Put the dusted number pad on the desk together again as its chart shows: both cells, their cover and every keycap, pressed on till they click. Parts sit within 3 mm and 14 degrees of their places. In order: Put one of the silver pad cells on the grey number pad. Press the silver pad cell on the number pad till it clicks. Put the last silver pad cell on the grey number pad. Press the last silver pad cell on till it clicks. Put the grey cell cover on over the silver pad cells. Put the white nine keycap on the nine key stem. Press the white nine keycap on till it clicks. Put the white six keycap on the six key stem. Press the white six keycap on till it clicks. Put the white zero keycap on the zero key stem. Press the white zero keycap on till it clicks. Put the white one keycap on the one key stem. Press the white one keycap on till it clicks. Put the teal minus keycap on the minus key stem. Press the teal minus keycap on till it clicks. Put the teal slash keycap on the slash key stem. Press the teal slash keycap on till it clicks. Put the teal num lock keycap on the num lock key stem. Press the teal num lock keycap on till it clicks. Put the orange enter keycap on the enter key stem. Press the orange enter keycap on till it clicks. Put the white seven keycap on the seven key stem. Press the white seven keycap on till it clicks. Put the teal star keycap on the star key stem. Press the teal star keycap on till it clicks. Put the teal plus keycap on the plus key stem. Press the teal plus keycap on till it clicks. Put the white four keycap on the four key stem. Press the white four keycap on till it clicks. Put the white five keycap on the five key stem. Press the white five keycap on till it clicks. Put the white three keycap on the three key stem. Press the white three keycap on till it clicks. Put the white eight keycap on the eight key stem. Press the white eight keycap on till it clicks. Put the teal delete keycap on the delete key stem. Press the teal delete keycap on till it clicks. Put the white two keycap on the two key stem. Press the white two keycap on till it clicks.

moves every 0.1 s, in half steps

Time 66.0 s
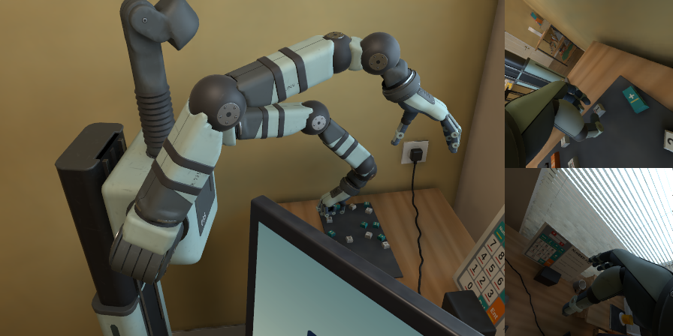C534 R575622458500600500599500485081t513490603i518589604m503590605r489590602e482587437 L549755567500600500600500509011t514477591i515444592m505463562r491466556e532655548

hold
L491506500
L488516501502502501500
L488522501
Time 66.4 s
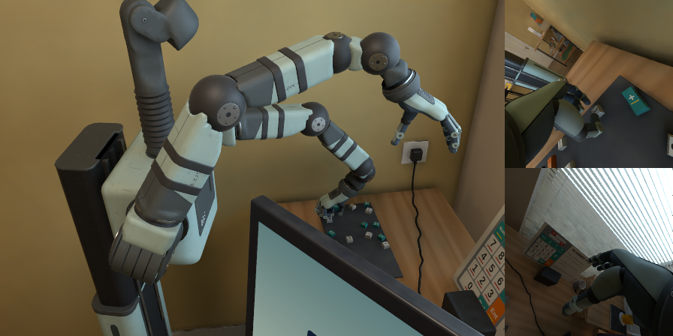C534 R575622458500600500599500485081t513490603i518589604m503590605r489590602e482587437 L548758567500600500600500508011t514477591i515444592m505463562r491466556e531657548

L496520500500502500500
L498514499
L497506496t500498500i500502500
L497502496t500495500i500505500
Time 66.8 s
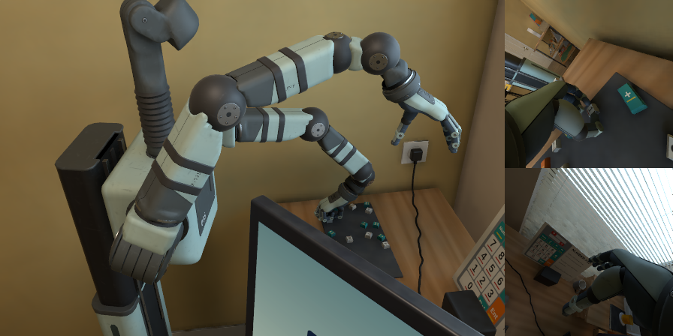C534 R575622458500600500599500485081t513490603i518589604m503590605r489590602e482587437 L548761567500600500600500507010t514477591i515445592m505463562r491466556e531660547

Li500505500
Li500505500
Lt500502499i500501499
Lt501499498i501503498m500500499r500500499
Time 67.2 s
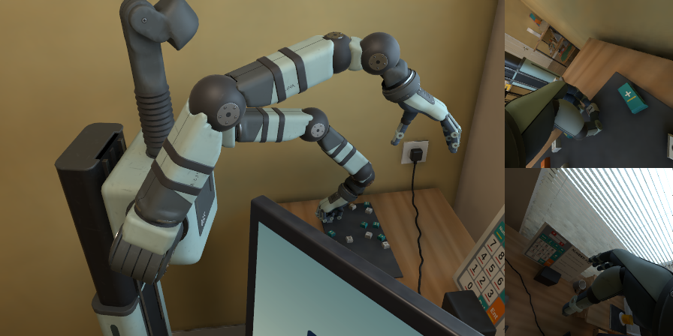C534 R575622458500600500599500485081t513490603i518589604m503590605r489590602e482587437 L548761567500600500600500507007t514475590i515448592m505463562r491466556e531660547

Lt501496497i501505497m500500497r500500497
Lt501494498
L496496498t500494498i501506498m500500497r500500497
L496486498m500500497
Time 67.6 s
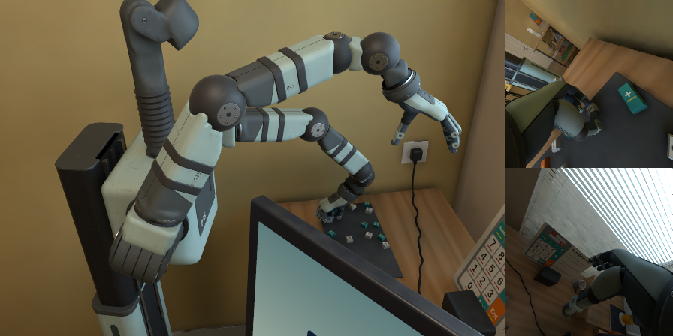C534 R575622458500600500599500485081t513490603i518589604m503590605r489590602e482587437 L548760567500600500600500507006t515475590i515449592m505463559r491466552e531660547

L496474498r500500498
L491464496501508498500t501493498i501507497m500500497r500500498
L479460492500520500500
L465462485500538500500t501493497m500500498r500499498
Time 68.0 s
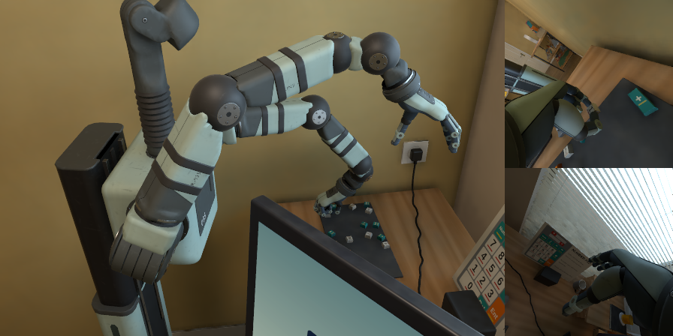C534 R575622458500600500599500485081t513490603i518589604m503590605r489590602e482587437 L545754566500600500600500498006t515475591i515449592m505463555r491466550e532652548

L450468478502554501500m500500498r500499498
L435480469502570501500
L423492465502580501500e506450445
L418498463500586500500t500493497m500499499r500499499e506460432
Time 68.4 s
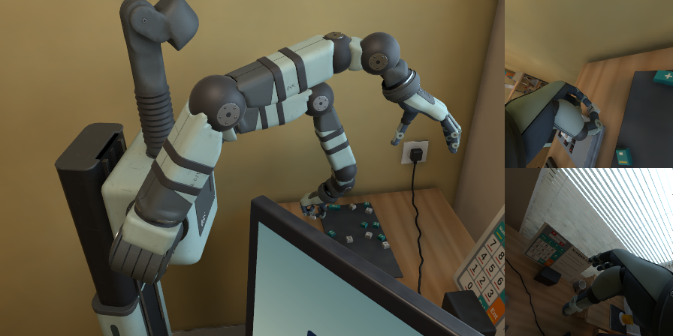C534 R575622458500600500599500485081t513490603i518589604m503590605r489590602e482587437 L532750559500600500585500448006t515475591i515449592m505463554r491465548e533638541

L417498465500588500500e505474425
L417500465502588501500e505496420
L419504466502586501500
L427506467500576500500
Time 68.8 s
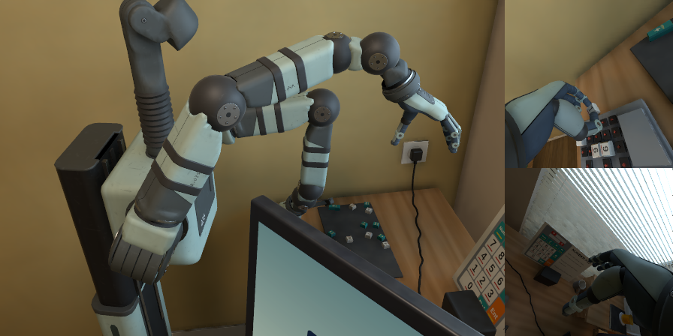C534 R575622458500600500599500485081t513490603i518589604m503590605r489590602e482587437 L516751552500600500538500408006t515475591i515449592m505462553r491464547e534636524

L441506471500564500500
L459506480501544498500
L471506486500528500500
L486504493500514500500
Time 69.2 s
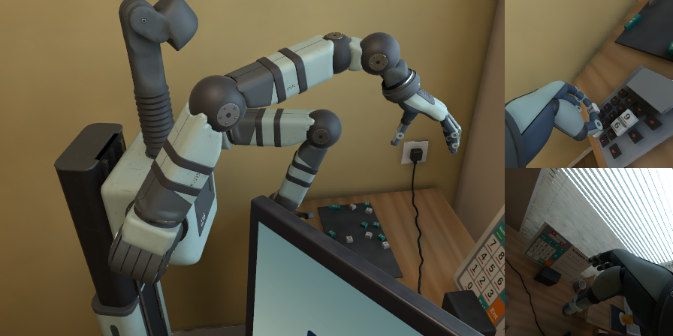C534 R575622458500600500599500485081t513490603i518589604m503590605r489590602e483587437 L508752548499600500509500400006t514475591i515449592m505462553r491464547e534644512

hold
hold
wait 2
L496508500500496500500
L495516502501494498500
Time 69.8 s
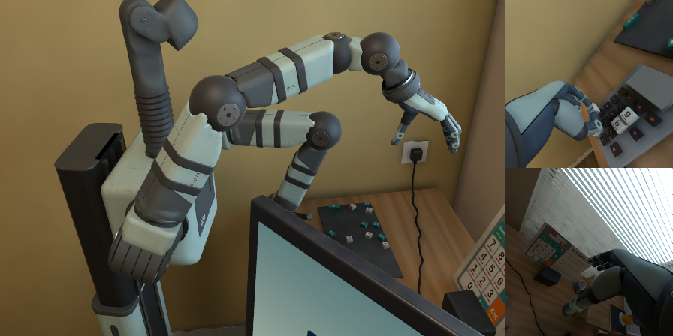C534 R575622458500600500599500485081t513490603i518589604m503590605r489590602e482587437 L508752548500600500509500400007t514475591i515449592m505462553r491464547e534645511

L495518502
L497514501
L498510499
L498506499t501495498i501505498
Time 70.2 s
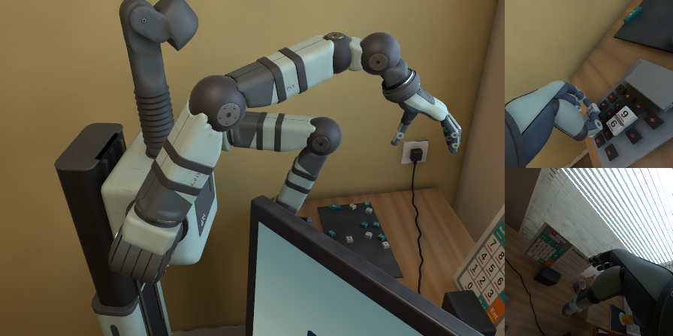C534 R575622458500600500599500485081t513490603i518589604m503590605r489590602e482587437 L507756549500600501511501401007t514475591i515449592m505462553r491464547e534649512

Lt500498499i500502499
Lt500501500i500499500
hold
Lt500501500i500498500
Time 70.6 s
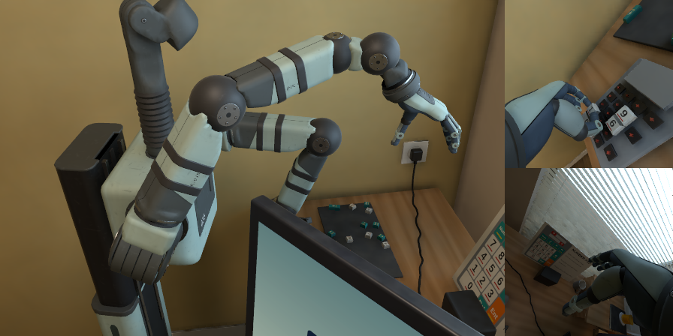C534 R575622458500600500599500485081t513490603i518589604m503590605r489590602e482587437 L508757549500600501511501401008t515476591i515448592m505462553r491464547e534649512

Lt500502500
hold
L496490498t500501500i500498500m500500501r500500501
L496484498t500498500i500502500m500501509r500502508
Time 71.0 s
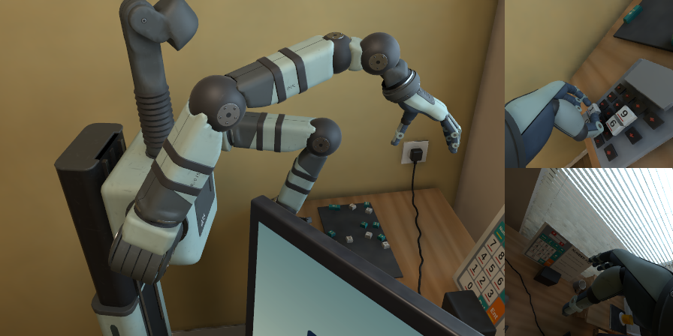C534 R575622458500600500599500485081t513490603i518589604m503590605r489590602e482587437 L507756549500600501511501401010t514477591i515447592m505462553r491464548e534649512

L499486497t500495500i500506500
Lt500495500
L498498499t500496500i501506500
Li501506499
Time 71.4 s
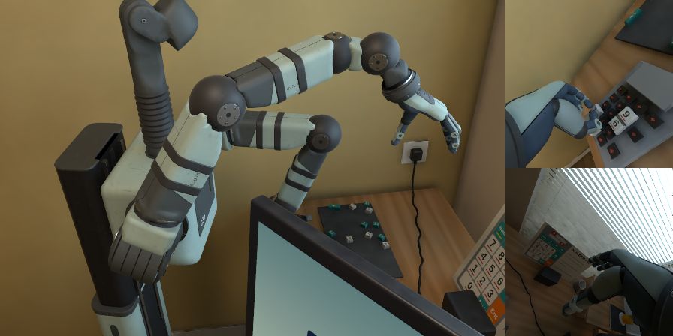C534 R575622458500600500599500485081t513490603i518589604m503590605r489590602e482587437 L508754549500600500511500401002t515473591i515452592m505463562r491466555e534647512

Lt500498500i501505499
Lt500497499
Lt500496500i500502500
L498500499t500495500
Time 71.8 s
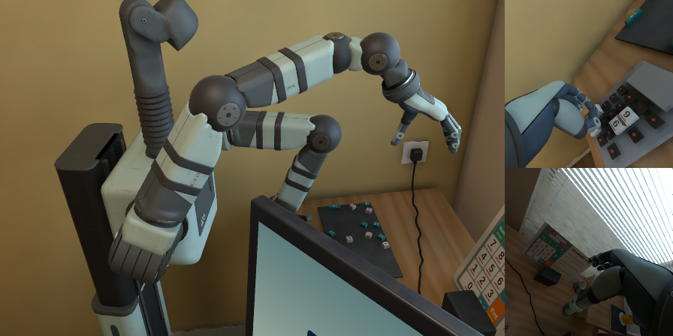C534 R575622458500600500599500485081t513490603i518589604m503590605r489590602e482587437 L507755549500600501511500401000t515469590i516457592m505463562r491466555e534647512

L498506499t500496500
L498512499t500495500
L498514499t500498498i500503498
L499518497t501496498i501505498m500500498r500499498
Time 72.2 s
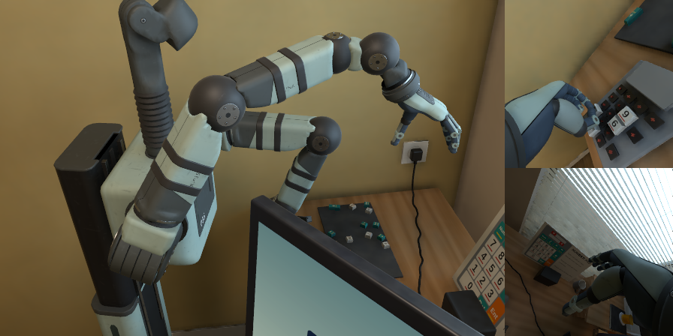C534 R574622458500600500599500485081t513490603i518589604m503590605r489590602e482587437 L508756549501600501511501401000t514466590i516457591m505463562r491466555e534648512

L499518497497500501500t501495497i501507497m500500497r500500497
hold
Lm500500497r500500498
Li499504498r500500498
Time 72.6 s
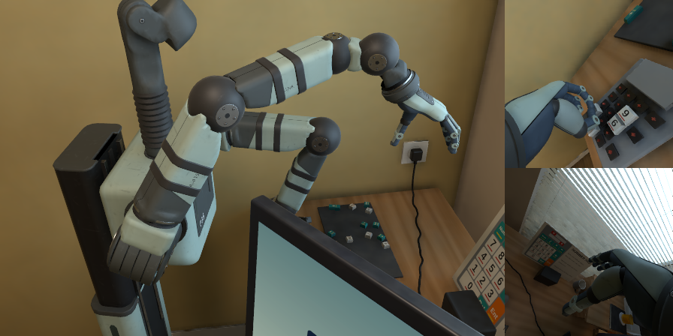C534 R574622458500600500599500485081t513490603i518589604m503590605r489590602e483587437 L507756549500600501511501401000t515467589i518460589m505463559r491466552e534649512

L501512498m500500497r500500498
L501502498r500500498
L503492499m500500498
L513482500500510500500t501498500i498500500m500500501r500499500
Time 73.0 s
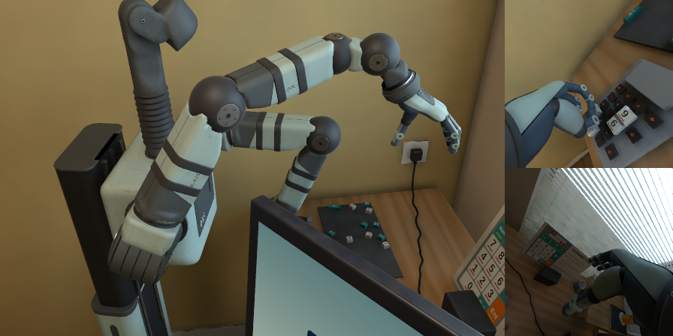C534 R575622458500600500599500485081t513490603i518589604m503590605r489590602e483587437 L508756549500600500511500401000t514466589i519460590m505463556r491466550e534648512

L527476500500522500500t500506502i497492501m500500504r500500503
L553476496501542498500t500510502i496486501m500500506r500500505
L579480498501558498500t500510502i498487501m500500505
L605490499501576498500i498492501r500500503
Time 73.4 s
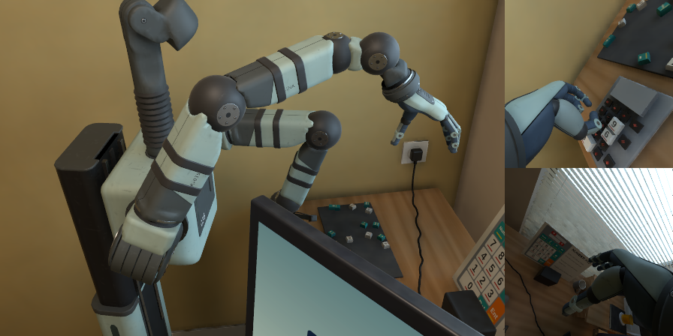C534 R575622458500600500599500485081t513490603i518589604m503590605r489590602e482587437 L516752549500600500490500401004t514473591i516449591m505463560r491466554e533643510

L620502500501588498500t500503499
L615508502503584499500i499499500
L597510502503572499500
L568512502501552498500
